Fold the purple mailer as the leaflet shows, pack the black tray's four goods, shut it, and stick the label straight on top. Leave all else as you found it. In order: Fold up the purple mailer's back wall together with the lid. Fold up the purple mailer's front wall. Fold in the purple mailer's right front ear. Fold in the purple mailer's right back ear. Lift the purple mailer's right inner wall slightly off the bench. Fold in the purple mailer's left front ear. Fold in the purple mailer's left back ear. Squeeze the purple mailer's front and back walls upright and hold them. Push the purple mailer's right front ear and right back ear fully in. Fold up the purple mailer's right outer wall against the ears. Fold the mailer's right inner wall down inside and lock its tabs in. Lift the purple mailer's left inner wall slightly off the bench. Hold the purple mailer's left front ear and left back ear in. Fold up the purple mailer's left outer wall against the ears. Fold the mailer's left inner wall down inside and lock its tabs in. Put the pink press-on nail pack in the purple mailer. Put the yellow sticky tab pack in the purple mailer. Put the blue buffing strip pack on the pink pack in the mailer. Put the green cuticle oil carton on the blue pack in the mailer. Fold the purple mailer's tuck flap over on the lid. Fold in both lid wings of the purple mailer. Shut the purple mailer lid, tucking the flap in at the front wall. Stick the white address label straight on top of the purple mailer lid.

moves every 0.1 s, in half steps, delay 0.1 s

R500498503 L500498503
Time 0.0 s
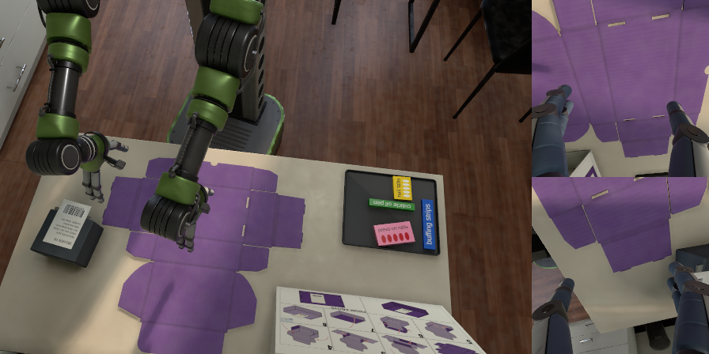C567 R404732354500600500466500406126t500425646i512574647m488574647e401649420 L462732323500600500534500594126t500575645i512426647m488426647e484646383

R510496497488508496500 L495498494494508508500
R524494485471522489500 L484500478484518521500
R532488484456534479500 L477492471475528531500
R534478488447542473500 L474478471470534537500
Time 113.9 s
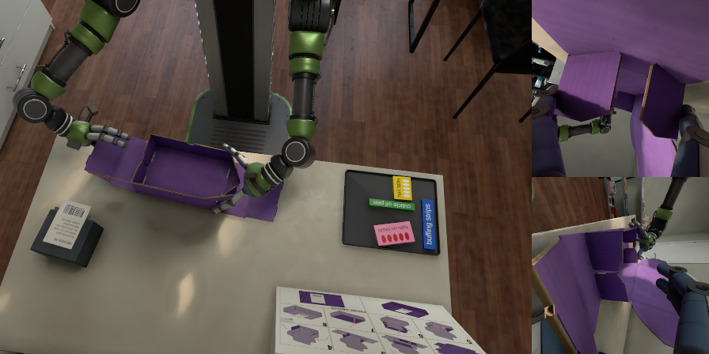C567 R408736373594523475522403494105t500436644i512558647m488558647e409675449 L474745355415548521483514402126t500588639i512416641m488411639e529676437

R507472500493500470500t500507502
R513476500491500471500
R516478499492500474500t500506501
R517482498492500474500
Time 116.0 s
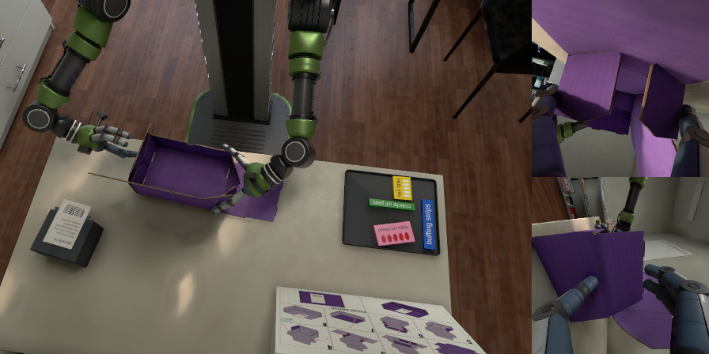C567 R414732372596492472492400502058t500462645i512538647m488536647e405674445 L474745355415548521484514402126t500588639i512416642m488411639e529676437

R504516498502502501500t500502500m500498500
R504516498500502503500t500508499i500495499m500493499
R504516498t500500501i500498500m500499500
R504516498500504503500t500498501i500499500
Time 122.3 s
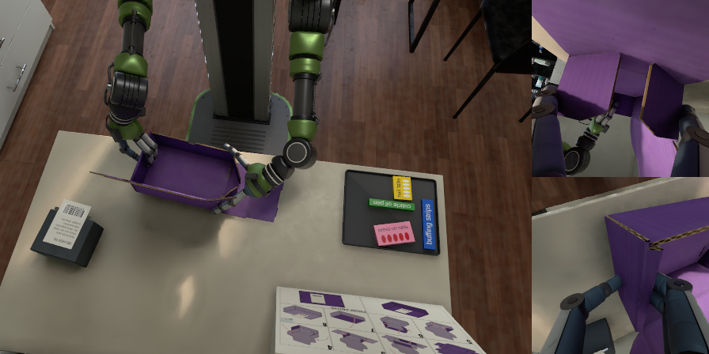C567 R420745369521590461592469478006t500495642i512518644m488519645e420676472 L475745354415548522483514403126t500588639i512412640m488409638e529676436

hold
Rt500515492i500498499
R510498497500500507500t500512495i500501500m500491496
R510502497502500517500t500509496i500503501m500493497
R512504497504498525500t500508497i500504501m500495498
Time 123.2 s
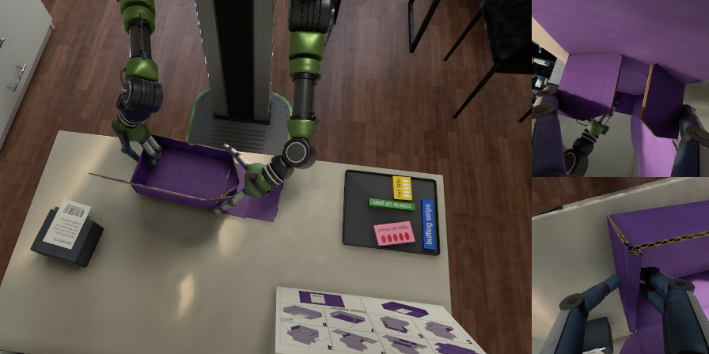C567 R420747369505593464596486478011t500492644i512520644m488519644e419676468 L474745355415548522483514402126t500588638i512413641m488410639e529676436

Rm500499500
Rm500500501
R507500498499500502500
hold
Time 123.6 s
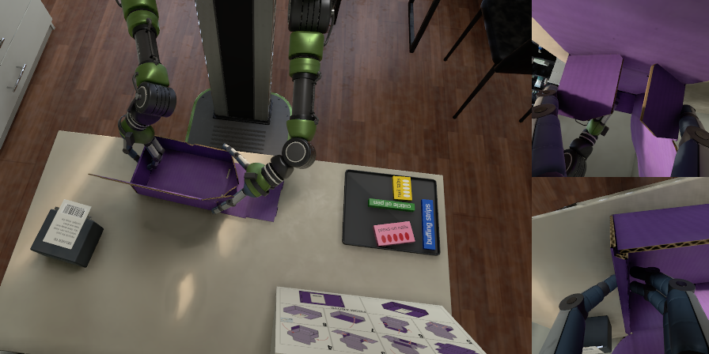C567 R420748369497594466597495478012t500491644i512521644m488520645e420677466 L474745355415548522483515402126t500588638i512413641m488411639e529676436

hold
Rt500509496m500499499
hold
Rt500511495m500498499
R504500498t500512494i500499500
R503498500
R500498500t500512495
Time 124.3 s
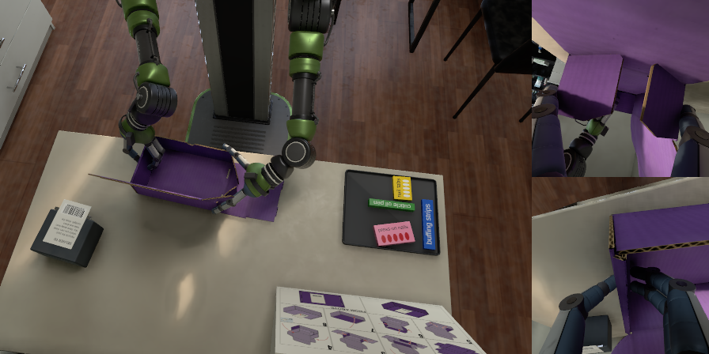C567 R420748368497594466597495478012t500491644i512521644m488520645e420677466 L474745355415548522483515402126t500588638i512413641m488411639e529676436

hold
Rt500510496
R503498500t500512495i500496499m500495499
hold
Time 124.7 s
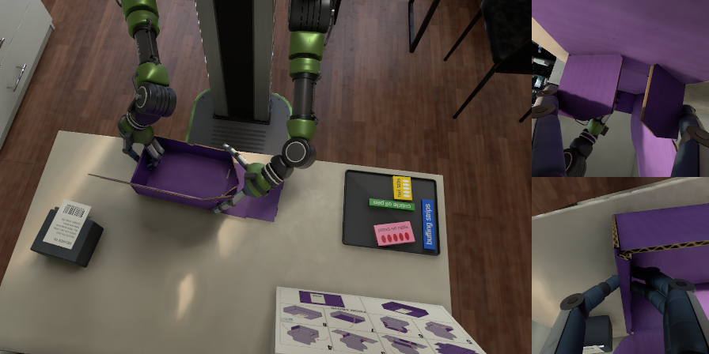C567 R420748369497594466597495478011t500493644i512521644m488520645e420677466 L474745355415548522484515402126t500588638i512413641m488411639e529676436

hold
hold
Rt500511496i500495501m500495501
Ri500493499m500490497
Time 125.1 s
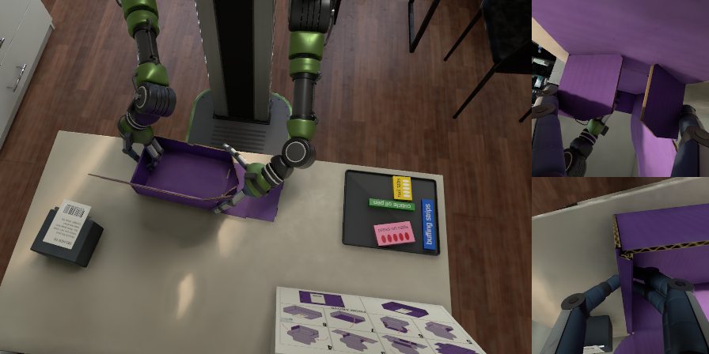C567 R419748369497594466597495478009t500494644i512520644m488519645e420677466 L474745355415548522484515402126t500588638i512413641m488411639e529676436

hold
Rm500492496
hold
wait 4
R504502498501500508500
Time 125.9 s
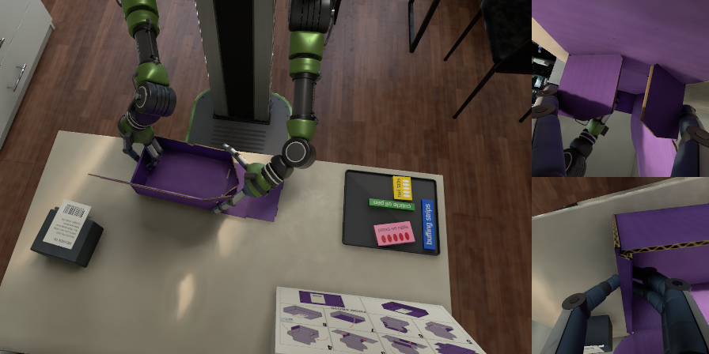C567 R420748369497594466597495478007t500494645i512518645m488517645e420677466 L474745355415548522483515402126t500588638i512413641m488411639e529676436

R506504499504500518500
R507508498507500525500
R507510498507500528500
R506514499507500528500
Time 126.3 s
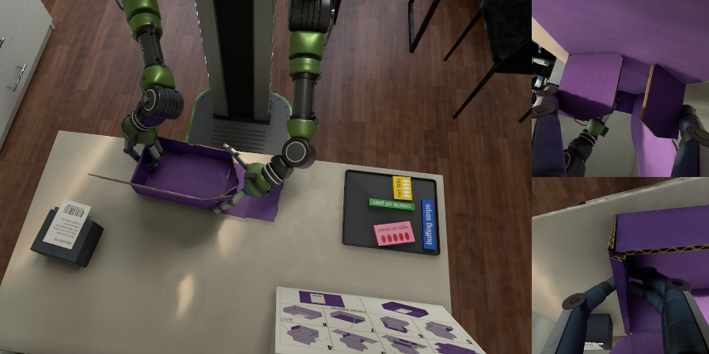C567 R420748368484594469597509478006t500494645i512517644m488516644e421677462 L474745355415548522483515402126t500589638i512413641m488411639e529676436

R506516499505500526500
R504514498504498518500
R503512500
hold
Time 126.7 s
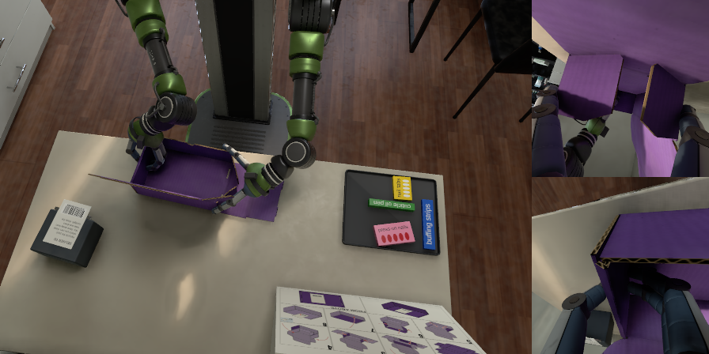C567 R420749368475592470596519478006t500493645i512517644m488515643e422676459 L474745355415548522483515402126t500589638i512413641m488411639e529676436

R502508501502500501500
hold
hold
hold
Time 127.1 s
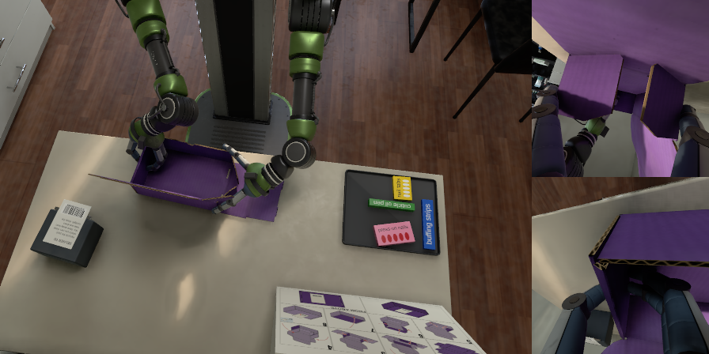C567 R420749368475592471596519478006t500493645i512517644m488515643e422676458 L474745355415548522483515402126t500589638i512413641m488411639e529676436

R500504500498500486500
R498498499495500474500
R496494499492498464500
R497490498490498460500
R495488496491498458500
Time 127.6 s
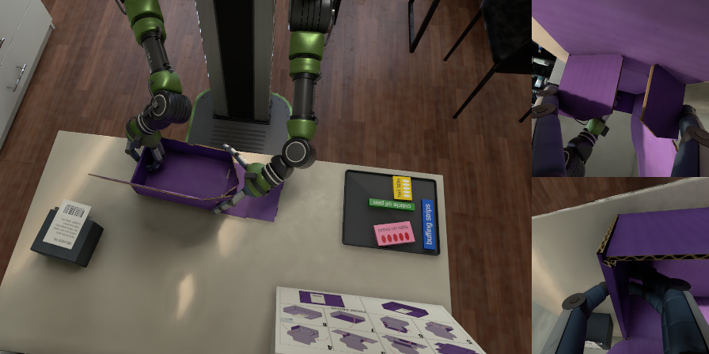C567 R420749368487594468597506478006t500494645i512517644m488516644e420677463 L474745355415548522483515402126t500589638i512413641m488411639e529676436

R497484498490500460500
R498486496491500471500
R501490498493500482500
Rm500492497
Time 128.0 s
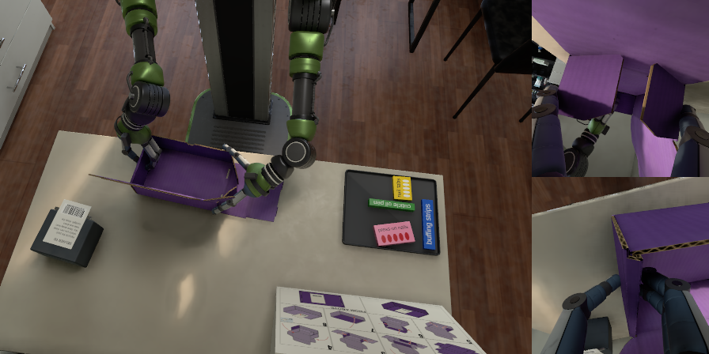C567 R419747368505593465597487478006t500494645i512517644m488517644e420677468 L474745355415548521484515402126t500589638i512413641m488411639e529676436

hold
hold
hold
R503500500 Lt500493504i500507504m500508505
R503502500 Lt500499500i500500501m500500501
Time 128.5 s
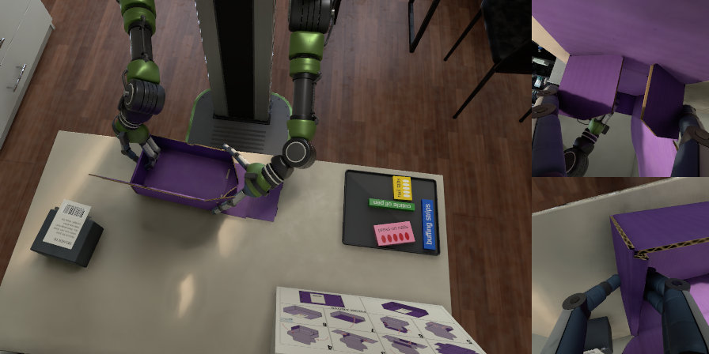C567 R419747368506593464597485479006t500494645i512517644m488517644e420676468 L474745355415548522484515402126t500589638i512413641m488410639e529676436

R503506500 L498506506t500501499i500499499m500499499
R503506500 L505506504t500502498i500498499m500499499
L517504500t500503498i500499499m500499499
R503502500 L535502493t500505496i500495495m500495495
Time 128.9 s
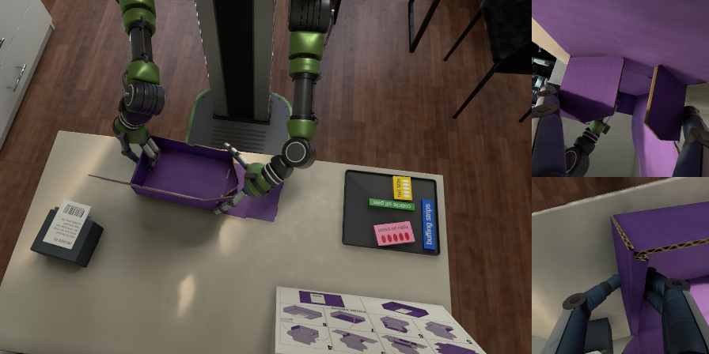C567 R419748368507593464597485479006t500495644i512517644m488518644e420677468 L475746355415548522483514402126t500592635i512410640m488407637e529676436

R503500500 L561498488t500511490i500489488m500492491
L583490482t500508493i500489490m500494493
L594476480t500502498i500491492m500497497
L590466480i500497496m500499500
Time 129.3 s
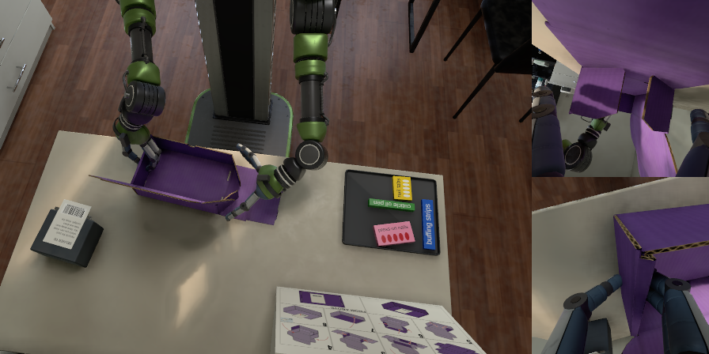C567 R420749368507593463596485479005t500495644i512518645m488518644e420677468 L486744352415548521484513402126t500599630i512404635m488404632e531675435

L565470486t500499501i500498497m500499500
L538482493t500499501i500498497
L516492499i500497496
Li500497495m500501500
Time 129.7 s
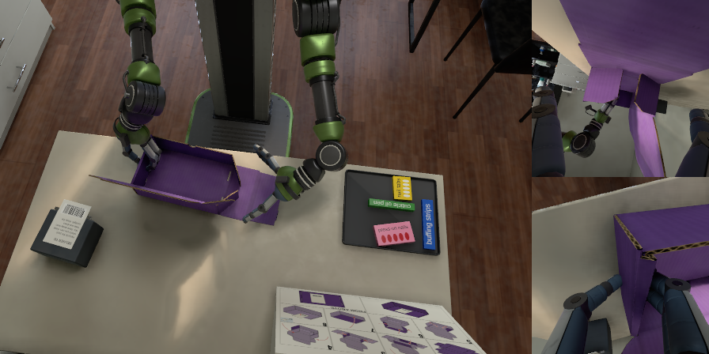C567 R420749368507593463596485479005t500496644i512518645m488518644e420676468 L494741350415548521484513402126t500598631i512406637m488403632e532675434

Li500496495
hold
Li500498498
Li500500499
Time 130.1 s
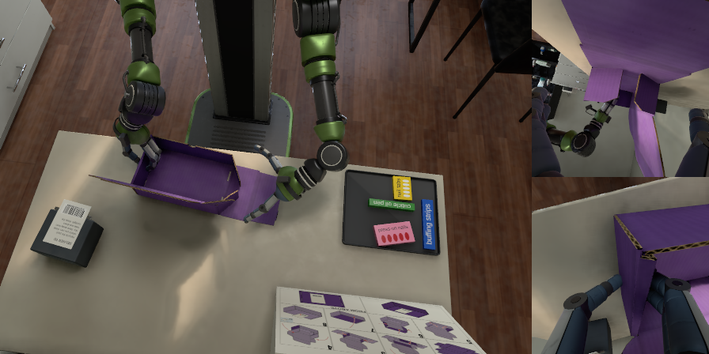C567 R420749368507593463596485479005t500496644i512518645m488518644e420676468 L494741350415548521484513402126t500598631i512404633m488404632e532675434

L499498504
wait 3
L500498503
hold
hold
L509496522474526488500t500497502i500505503m500505503
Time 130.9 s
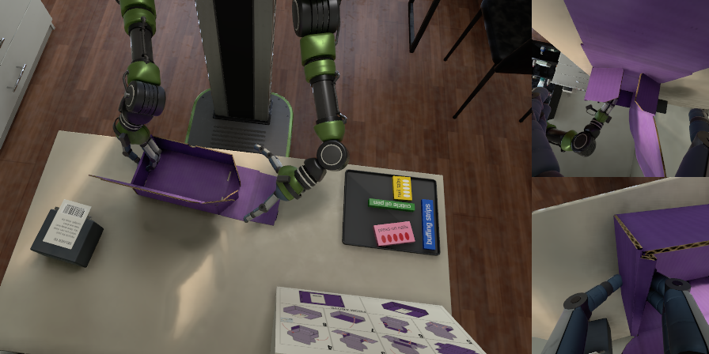C567 R420749368507593463596485479005t500496644i512518645m488518644e420676468 L494741351415548521484513402126t500598631i512405633m488404632e532675434

L515492541449552477500t500489508i500512509m500513509
L509482552428574469500i500512509
L495474551421582466500t500491506i500512508m500510507
L473470540418586466500t500489507i500515507m500514508
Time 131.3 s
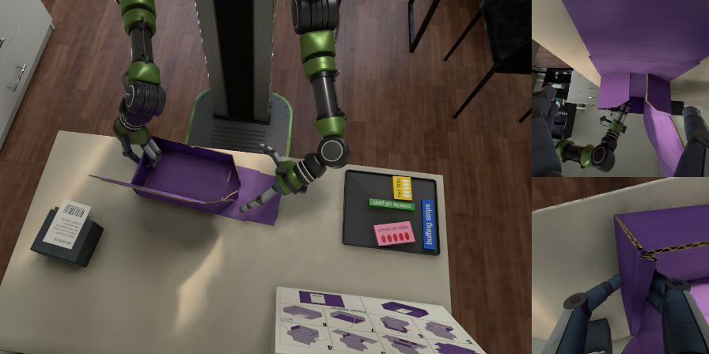C567 R420749368507593463596485479005t500496644i512518645m488518644e420676468 L496739357431567527453488412126t500588638i512416641m488416641e531676439

L455470527417586468500t500486507i500515505m500513506
L444472515415586470500t500487506i500512503m500513504
L438474506414586471500t500488503i500510501m500511501
L433476503415586474500t500489501i500512500m500513500
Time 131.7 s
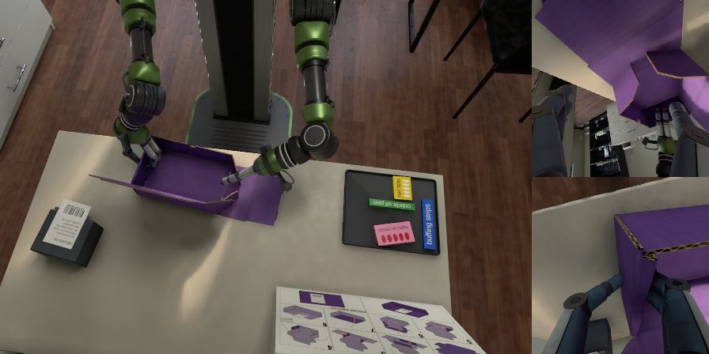C567 R420749368507593463596485479005t500496644i512518645m488518644e420676468 L489735360457589517416469455124t500573645i512432646m488431647e530676444

L430476500413586476500t500487500i500506500m500511500
L430478500412586477500t500490500i500505500m500506500
L430478500413586480500t500495500i500503500m500503500
L431478499412586482500i500504501m500503501
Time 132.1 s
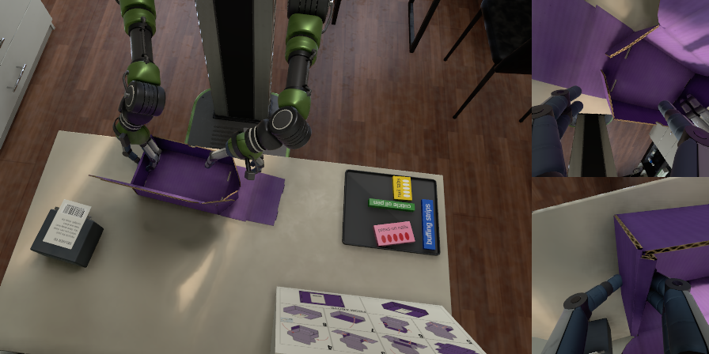C567 R419749368507593463596485479005t500496644i512518645m488518644e420676468 L480733360471596493404472506103t500560645i512440646m488441646e529677447

L430478498411586486500t500499500i500502500m500501500
L431480496412586487500
L431480496411588489500
L432480494411588489500
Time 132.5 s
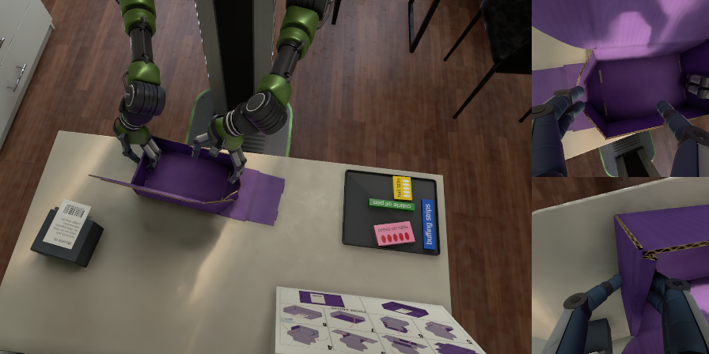C567 R419749368507593463596485479005t500496644i512518645m488518644e420676468 L469730358469587462418496557100t500560645i512443647m488442647e530677451

L435480494412590492500
L435480494413590493500
L435480494413590493500
L433480493414590491500
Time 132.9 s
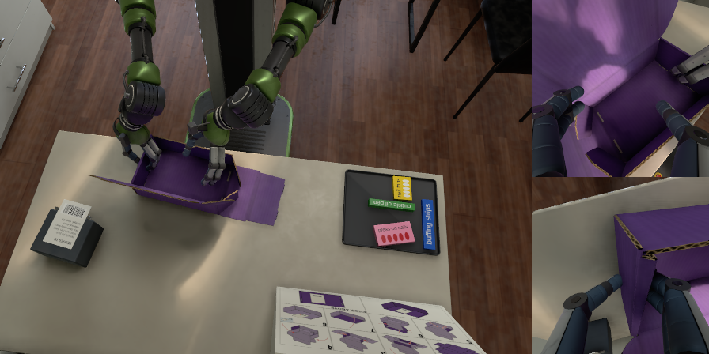C567 R419749368507593463596484479005t500496644i512518645m488518644e420676468 L458726356450566444454535582100t500559645i512442646m488442646e530677451

L434480491414592491500
L431482489416594490500
L430482488417594491500
L424482486418596489500
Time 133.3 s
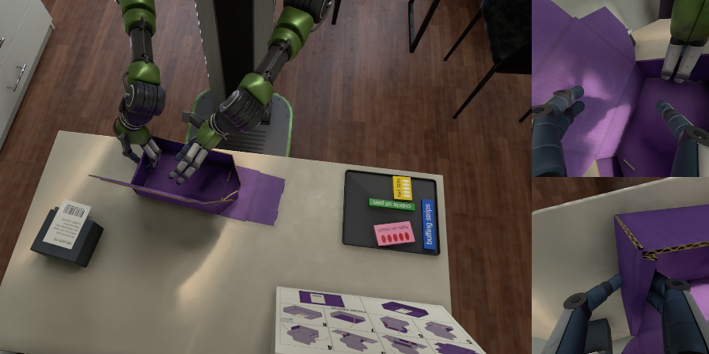C567 R419749368507593463596485479005t500496644i512518645m488518644e420676468 L446723354425543450496573569100t500559645i512442646m488442646e528676445

L418480489421596489500
L410480498424598488500
L404480508427598488500
L406480520436594489500
